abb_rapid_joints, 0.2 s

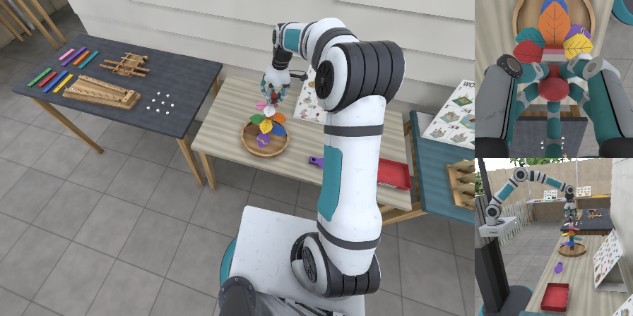R joints -18 39 77 0 63 -105, 664 198 1036, 0 0 -100, -54 84 0, 32, tips 0 -24 146, 23 -7 146, 14 19 146, -14 19 146, -23 -8 146. Torso joints 721. Camera 7 203 1649, 47 11 -88, 23 -97 0
MoveAbsJ [-18.0,39.4,77.3,0.0,63.2,-104.7], vmax, fine, tool0;
g_MoveTo 32.1;
Set_thumb [0.0,-24.2,145.8];
Set_index [22.9,-7.2,146.0];
Set_middle [13.9,19.4,145.7];
Set_ring [-14.3,19.4,145.9];
Set_little [-23.0,-7.7,146.1];
Set_torso [721.1];

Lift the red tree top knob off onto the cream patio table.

MoveAbsJ [-18.0,39.5,77.1,0.0,63.5,-130.7], vmax, fine, tool0;
g_MoveTo 17.4;
Set_thumb [0.0,-12.7,140.1];
Set_index [6.2,-2.4,137.3];
Set_middle [4.2,5.8,137.0];
Set_ring [-4.3,6.3,137.6];
Set_little [-5.4,-1.9,137.4];
